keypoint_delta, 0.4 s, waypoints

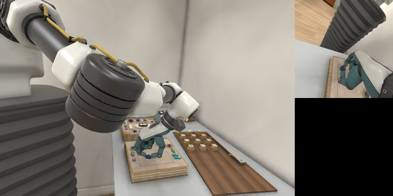R 21 327 482, -1 100 1, -99 -1 16, 8, tips 18 30 107, 18 62 108, 7 45 63, -10 43 56, -22 42 51. Base. Camera 398, 1 23 97, 100 -5 0

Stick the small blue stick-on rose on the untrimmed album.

R499512502493500499510500496t500506497i501493496m500500500r500500500l501500500 B500500500
